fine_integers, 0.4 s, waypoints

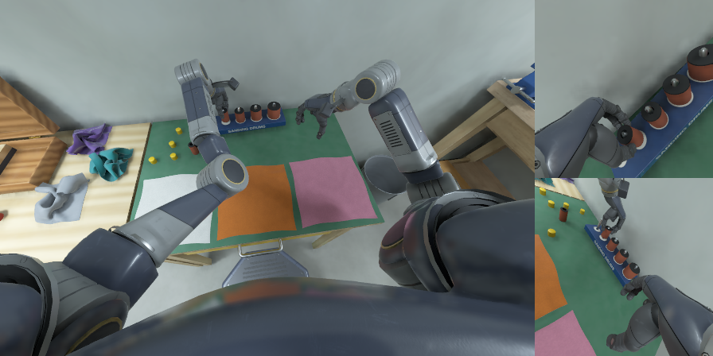R 506 -210 962, 0 1 -100, 87 49 0, 70, tips 15 4 125, 24 89 125, 6 89 125, -10 40 66, -22 39 59. L 698 83 901, -3 -1 -100, -98 19 2, 25, tips 16 -24 124, 24 -65 125, 6 -64 125, -10 -43 56, -22 -42 51. Base. Head -8 61. Camera 100 -11 1394, 48 -7 -87, -14 -99 0
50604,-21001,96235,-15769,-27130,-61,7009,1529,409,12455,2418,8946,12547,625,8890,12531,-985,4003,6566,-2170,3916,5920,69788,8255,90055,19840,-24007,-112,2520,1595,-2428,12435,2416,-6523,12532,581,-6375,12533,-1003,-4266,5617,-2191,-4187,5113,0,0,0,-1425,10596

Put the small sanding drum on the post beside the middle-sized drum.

50594,-21018,96222,-15769,-27130,-62,7019,1536,416,12457,2415,8962,12546,621,8890,12531,-987,4015,6521,-2153,3916,5923,69752,8296,89112,19846,-24002,-134,962,1715,-3866,12096,2277,-5708,12333,557,-5602,12240,-1012,-4281,5583,-2154,-4194,5127,-21,14,0,-1425,10596
